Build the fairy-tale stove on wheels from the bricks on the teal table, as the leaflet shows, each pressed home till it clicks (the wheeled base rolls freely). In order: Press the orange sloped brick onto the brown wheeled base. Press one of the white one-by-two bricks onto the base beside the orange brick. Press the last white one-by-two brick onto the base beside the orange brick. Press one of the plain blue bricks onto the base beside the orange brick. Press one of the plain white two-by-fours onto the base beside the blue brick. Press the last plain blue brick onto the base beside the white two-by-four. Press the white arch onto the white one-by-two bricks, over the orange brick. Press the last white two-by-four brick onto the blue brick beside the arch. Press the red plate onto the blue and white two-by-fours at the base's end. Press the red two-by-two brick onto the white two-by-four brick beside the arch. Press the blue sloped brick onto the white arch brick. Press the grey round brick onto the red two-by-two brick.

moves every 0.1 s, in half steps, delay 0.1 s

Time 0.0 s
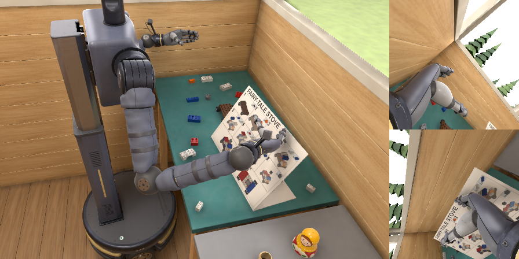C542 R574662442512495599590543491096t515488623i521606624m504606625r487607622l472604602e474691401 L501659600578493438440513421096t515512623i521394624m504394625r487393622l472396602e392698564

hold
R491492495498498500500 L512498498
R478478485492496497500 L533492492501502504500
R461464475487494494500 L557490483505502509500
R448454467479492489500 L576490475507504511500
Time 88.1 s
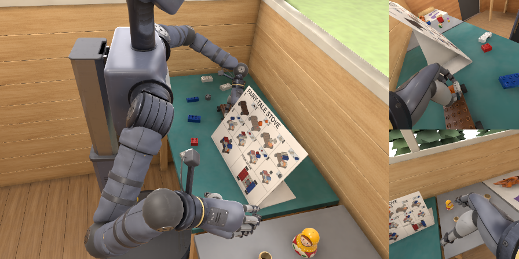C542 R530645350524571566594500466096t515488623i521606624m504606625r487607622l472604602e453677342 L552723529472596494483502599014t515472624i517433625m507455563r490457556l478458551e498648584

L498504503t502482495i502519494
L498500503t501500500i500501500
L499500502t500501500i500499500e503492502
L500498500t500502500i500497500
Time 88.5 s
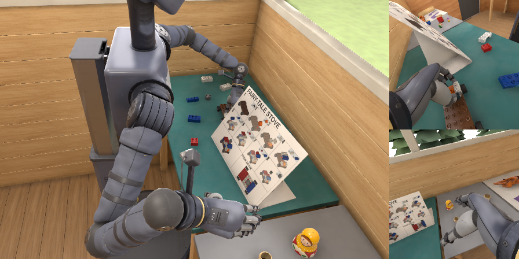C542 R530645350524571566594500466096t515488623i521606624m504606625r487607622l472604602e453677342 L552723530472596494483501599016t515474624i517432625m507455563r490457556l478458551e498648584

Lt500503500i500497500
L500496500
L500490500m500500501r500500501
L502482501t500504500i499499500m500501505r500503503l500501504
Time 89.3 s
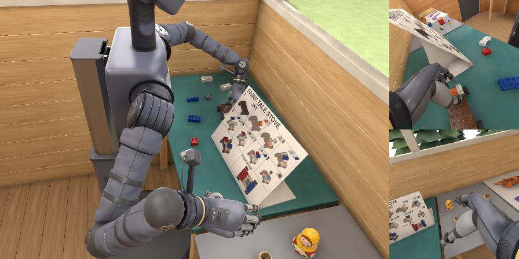C542 R530645350524571566594500466096t515488623i521606624m504606625r487607622l472604602e453677342 L554713530472596494483501599023t515480624i516427625m507457571r490459561l478460556e497644586

L509480502r500500502l500500502
Lm500500502r500500502
L500500500r500500502
Li499500500r500500502l501500501
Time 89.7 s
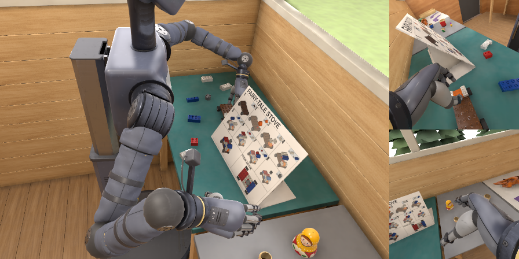C542 R530645350524571566594500466096t515488623i521606624m504606625r487607622l472604602e453677342 L555710530472596494483501599024t515480624i516426625m507456574r490460564l478461559e498643586

Lr500500502
Lt500503501i500495501m499500504
Lt500513502i501485501m499497520
Lt500523501i504479501m498475542
Lt500526499i506477499m499451545
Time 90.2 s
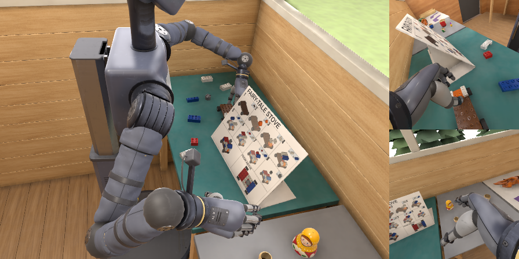C542 R530645350524571566594500466096t515488623i521606624m504606625r487607622l472604602e453677342 L555710530472596494483501599037t515488626i516416627m506456588r490460566l479461560e498643586

Lt500519497i506485498m500442528
Li505490498m502466509
Lm502481500
hold
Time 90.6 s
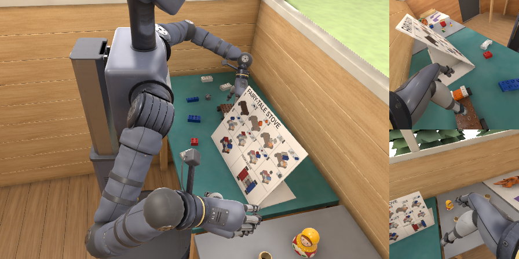C542 R530645350524571566594500466096t515488623i521606624m504606625r487607622l472604602e453677342 L555710530472596494483501599096t515511623i523396625m506400626r490460566l479461560e498643586

hold
hold
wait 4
L516494515499494502500t500494501i500504501m500502500
L532488531498484506500t500491501i500507501m500511500
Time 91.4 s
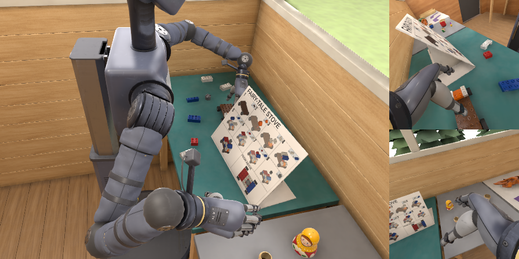C542 R530645350524571566594500466096t515488623i521606624m504606625r487607622l472604602e453677342 L555710530472596494483501599096t515512623i523395624m507394625r490460566l479461560e498643586

L542488541497476510500t500492501i500507501m500511500
L543492545497470513500t500494500i500505500m500505500
L543494542497466513500t500497500i500504500m500503500
L538498538494466513500t500493501m500503500
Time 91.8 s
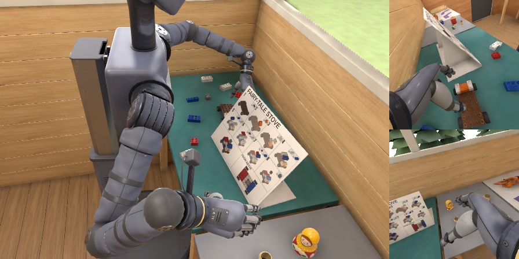C542 R530645350524571566594500466096t515488623i521606624m504606625r487607622l472604602e453677342 L563707538467594487467502594084t515502624i523403626m506404625r490460566l479461560e500643585

L535502536494464511500t500499500m500502500
L531504535495462509500t500501500e502494501
L528504532497462507500e495494503
L528504532498462506500
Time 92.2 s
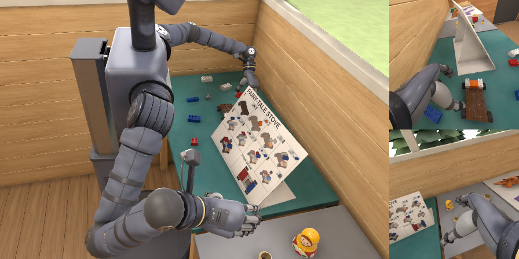C542 R530645350524571566594500466096t515488623i521606624m504606625r487607622l472604602e453677342 L570707545464590474443501582078t515499625i523405626m506406625r490460566l479461560e501644584

L528508530498460503500
L528508530500460500500
L525510530501462498500
L528510530504462498500
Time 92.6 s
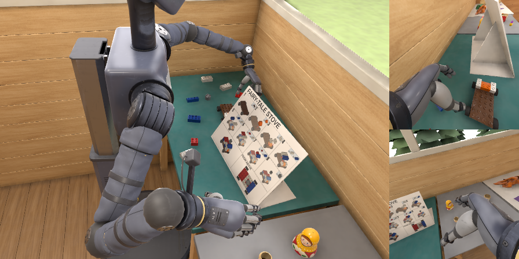C542 R530645350524571566594500466096t515488623i521606624m504606625r487607622l472604602e453677342 L577709551471588463422500563080t515501624i523405626m506406625r490460566l479461560e499644585

L531514532507460498500
L534518535508462496500
L535522536508466496500
L534528535510472497500
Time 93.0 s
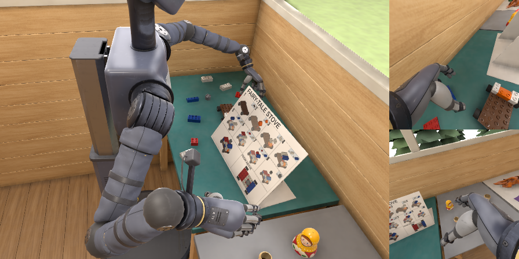C542 R530645350524571566594500466096t515488623i521606624m504606625r487607622l472604602e453677342 L584712558483590460408500538080t515501624i523405626m506406625r490460566l479461560e496644586

L529530528510476497500
L523530523507482498500e512504494
L516526515
L511516509501496498500
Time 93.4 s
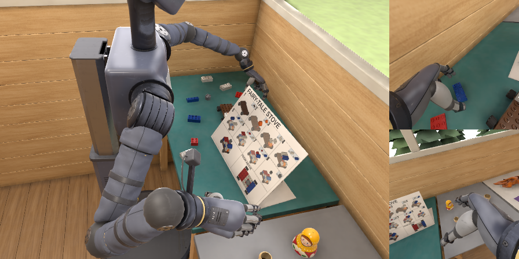C542 R530645350524571566594500466096t515488623i521606624m504606625r487607622l472604602e453677342 L590718565492592463402499521080t515501624i523405626m506406625r490460566l479461560e498645585

L503508502
hold
hold
hold
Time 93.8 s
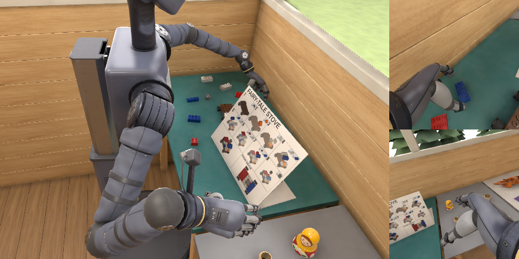C542 R530645350524571566594500466096t515488623i521606624m504606625r487607622l472604602e453677342 L591720566493593463402500519080t515501624i523405626m506406625r490460566l479461560e499646584

hold
L499512494
L497524488
L497534488500502500500
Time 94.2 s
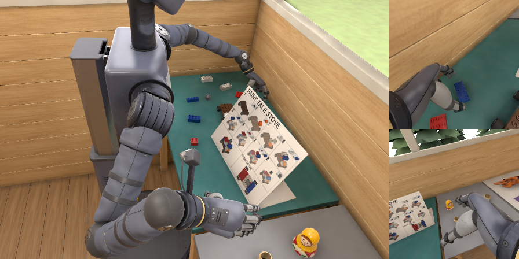C542 R530645350524571566594500466096t515488623i521606624m504606625r487607622l472604602e453677342 L591722565493593463402500519080t515501624i523405626m506406625r490460566l479461560e499646584

L498538493t500498500i500502500m500502500
L498534496t500494501m500503500
L500526497t500497500i500502500
L498516499t500495500i500502500m500502500
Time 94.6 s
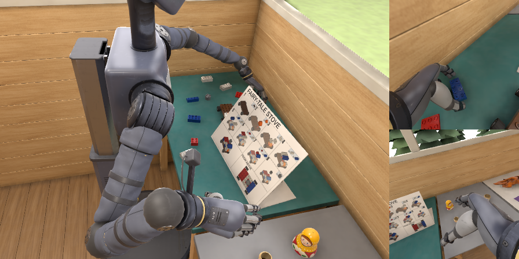C542 R530645350524571566594500466096t515488623i521606624m504606625r487607622l472604602e453677342 L591729563492593463402500520075t515497625i523407626m506408625r490460566l479461560e500651582

L498510499t501484500i500508501m500508500r500500498l500500498
Lt500499500i500501500m500502500r500500501l500501500
Lt500504500i500501500m500499500r500500501
Lt500503499i500497499m500501499l500500501
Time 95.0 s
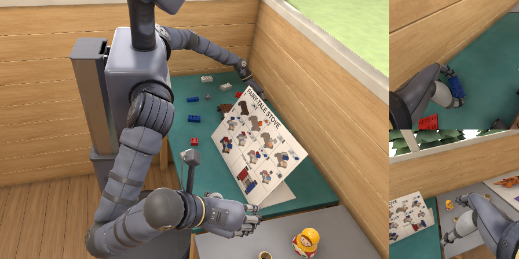C542 R530645350524571566594500466096t515488623i521606624m504606625r487607622l472604602e453677342 L591731563493593463402500520067t515492625i523410626m506411626r490460566l479461559e501652581

Lt501485499i500505500m500508499r500500499l500499499
Lt502469496i499513500m500516498r500500497l501500497
Lt499501500i500505500m500500501r499500500l500500501
Lt499494499m500505500r500500501l500500501
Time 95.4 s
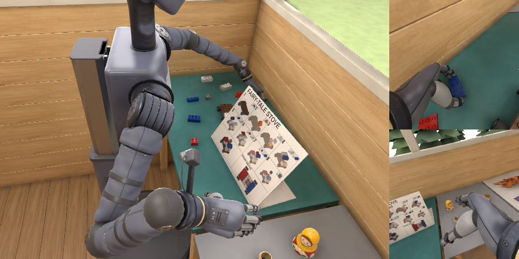C542 R530645350524571566594500466096t515488623i521606624m504606625r487607622l472604602e453677342 L591731563493593463402500520059t516488625i523413626m506414625r490460564l479461558e501652581

Lt501479496i500510499m500512498r500500499l500499499
Lt503463491i499515499m499518496r500500497
Lt503462490i499517499m499519496
L500498500t503461489i499519498m499521495r500500497l501500498
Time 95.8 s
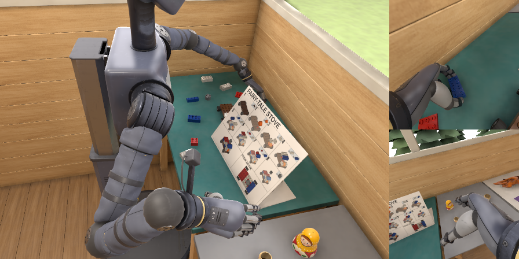C542 R530645350524571566594500466096t515488623i521606624m504606625r487607622l472604602e453677342 L591731563493593463402500520058t516487624i523414625m506414625r490460563l479460557e501652581

L500490500t503462490r500500497l501499498
L500480500l501499498
L500466500r500500497l500500498
L500456500
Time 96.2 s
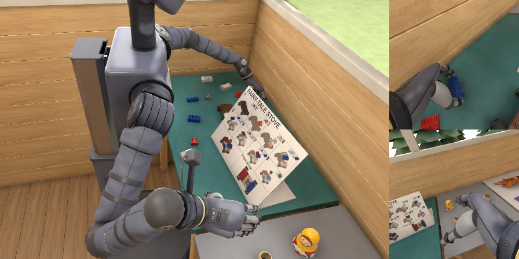C542 R530645350524571566594500466096t515488623i521606624m504606625r487607622l472604602e453677342 L591727563493593463402500520058t516487624i523414625m506415625r490460560l479459554e500650583

L500458500r500499497l500500498
L501466498
L500480500e498482506
Lr500499498l500499498
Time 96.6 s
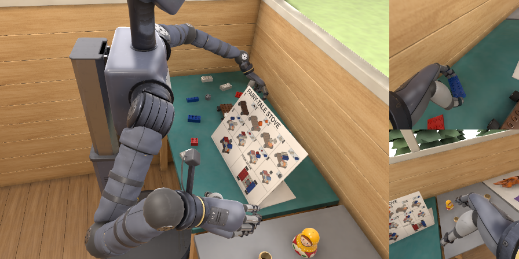C542 R530645350524571566594500466096t515488623i521606624m504606625r487607622l472604602e453677342 L591720563493593463402500520058t516487624i523414625m506415625r490459558l479459553e498647584

hold
hold
L486490492500498500500r499498499
L469480481500494500500
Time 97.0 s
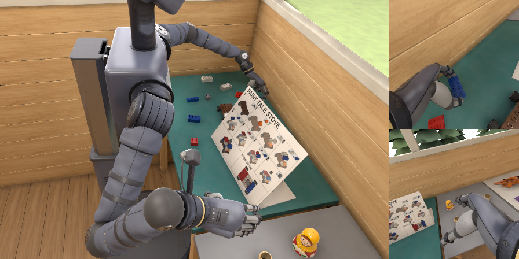C542 R530645350524571566594500466096t515488623i521606624m504606625r487607622l472604602e453677342 L590719562493593463402500520058t516487624i523414625m506415625r490458556l478458551e497644586

L454472471502490501500
L442470461502486501500
L432472456500480500500
L429476454500476500500
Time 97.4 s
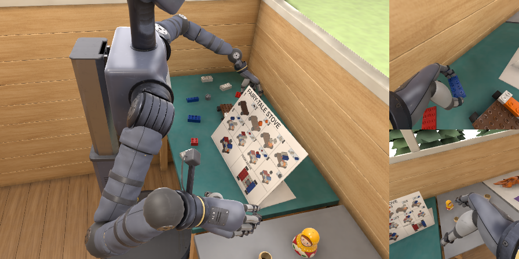C542 R530645350524571566594500466096t515488623i521606624m504606625r487607622l472604602e453677342 L580714556495593464401500511058t516487624i523414625m506415625r489457555l478458551e489638590

L429482451500476500500
L432486451499478502500
L437494454499480502500
L440500460500484500500
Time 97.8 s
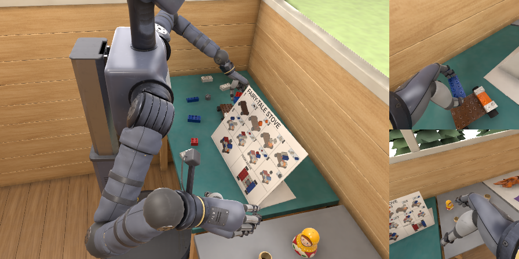C542 R530645350524571566594500466096t515488623i521606624m504606625r487607622l472604602e453677342 L566710546502593464400500495058t516487624i523414625m506415625r489457555l478458551e476631593

L449508464498490499500
L461512472498494499500
L477518484
L491518495
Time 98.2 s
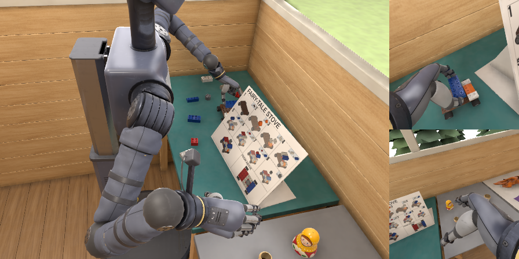C542 R530645350524571566594500466096t515488623i521606624m504606625r487607622l472604602e453677342 L556712539505593464401500488057t516487624i523414625m506415625r489457555l478458551e470629594

L498516499
L500512500
L500508500
L500504500
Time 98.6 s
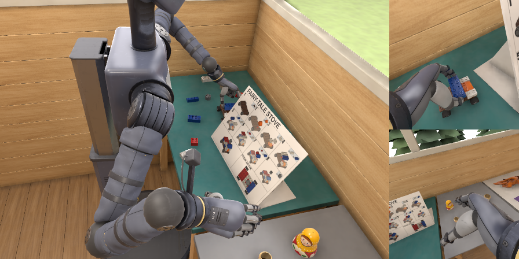C542 R530645350524571566594500466096t515488623i521606624m504606625r487607622l472604602e453677342 L555715539505593463401500488057t516487624i523414625m506415625r489457555l478458551e471631594

L500502500
hold
hold
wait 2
L500508500504500501500
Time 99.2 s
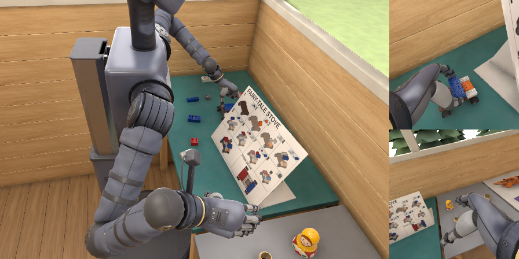C542 R530645350524571566594500466096t515488623i521606624m504606625r487607622l472604602e453677342 L555715539505593464401500488057t516487624i523414625m506415625r489457555l478458551e471631594

L500514500507500501500
L500520500506500499500
L500522500
L500518497
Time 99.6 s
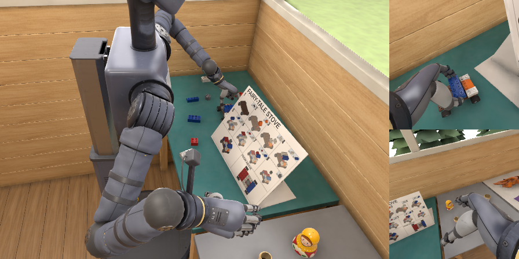C542 R530645350524571566594500466096t515488623i521606624m504606625r487607622l472604602e453677342 L555719539505594467401500488057t516487624i523414625m506415625r489457555l478458551e472632593

L501510498
L501508498
L500506497
L500506497
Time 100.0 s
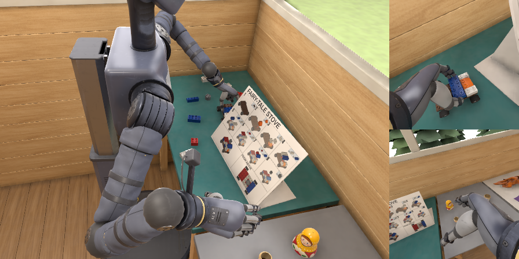C542 R530645350524571566594500466096t515488623i521606624m504606625r487607622l472604602e453677342 L555721539505594467401500488057t516487624i523414625m506415625r489457555l478458551e474634593

L500504500500498500500
L498502499
L496502499500496500500
L498502499500500500500
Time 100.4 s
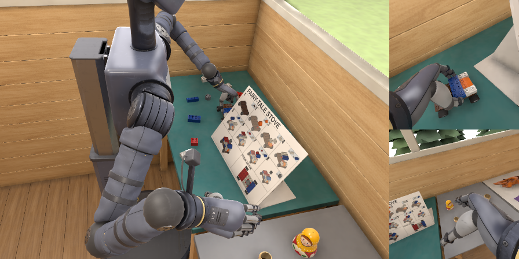C542 R530645350524571566594500466096t515488623i521606624m504606625r487607622l472604602e453677342 L555722539505594467401501487057t516487624i523414625m506415625r489457555l478458551e474635593

L502502501500506500500
L504502501500502500500
L506502502500496500500
L504502501500498500500
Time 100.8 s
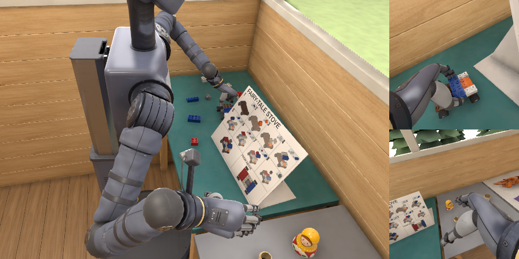C542 R530645350524571566594500466096t515488623i521606624m504606625r487607622l472604602e453677342 L555722539505594467401501487057t516487625i523414625m506415625r489457555l478458551e474635593

L502502501500504500500
L500504500
L497506500500500500500
L497510500500498500500
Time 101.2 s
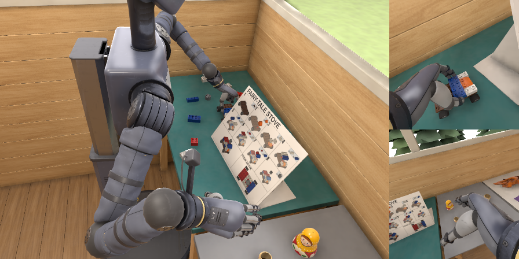C542 R530645350524571566594500466096t515488623i521606624m504606625r487607622l472604602e453677342 L556722539505594467401501488057t517487625i523414625m506415625r489457555l478458551e474635593

L497516500
hold
hold
hold
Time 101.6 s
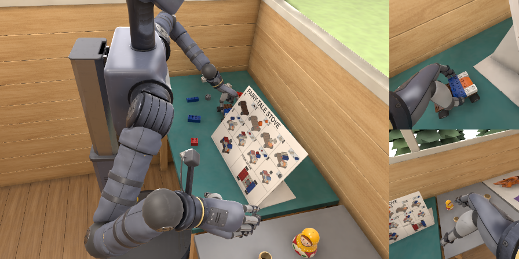C542 R530645350524571566594500466096t515488623i521606624m504606625r487607622l472604602e453677343 L556723538506594467401502487057t517487625i524414625m506415625r489457555l478458551e474635593

L498506503t500480497i499510500m500510499
L498500503t499500500i500500501m500500501
L497498500t500501500i500499500m500499500
Lt500502500i500498500m500498500
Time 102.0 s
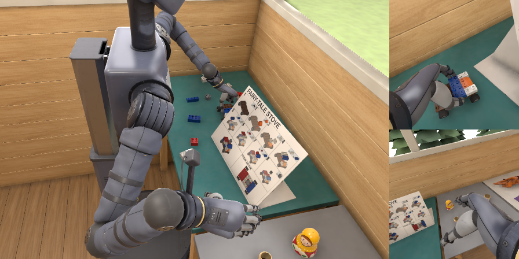C542 R530645350524571566594500466096t515488623i521606624m504606625r487607622l472604602e453677342 L555722539505594467401501487060t517489625i524413626m506414626r489457555l478458551e474635593

L498498499t500503500i500497500m500497500
L500494500502500501500t500511500i500492500m500493500r500501502l500501501
L501484498509498502500t499509500m500493500r501504503l501503503
L500476497519498502500t499505500i500498500m500497500r500501505l501502505
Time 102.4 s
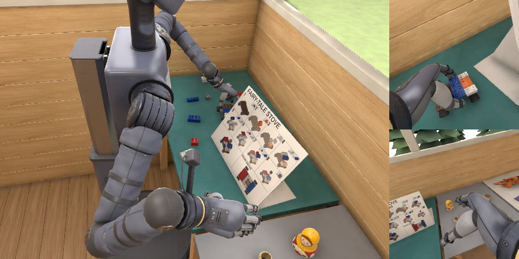C542 R530645350524571566594500466096t515488623i521606624m504606625r487607622l472604602e453677342 L555721539504595469401500487076t517497625i524405626m506407625r490458557l478460552e474634593

L497472495523498503500t498500500i500504500m500502500r500501504
L489472494525496504500m500504500r500500507
L470482486522496505500t499499500r500501505l500499503
L451494481522498505500r500500504
